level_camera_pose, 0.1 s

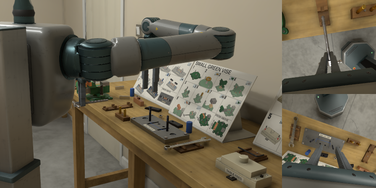R 46 348 1417, 0 100 0, -64 0 77, 52. L -279 483 1612, 0 100 1, 49 1 -87, 11. Base. Camera 535, 1 26 97, 100 -2 0
R512587604500600500436500577052 L430621653500600501549501413011 B500500500

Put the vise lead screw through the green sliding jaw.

R511587604500600500436500577052 L413621648500600500549500413000
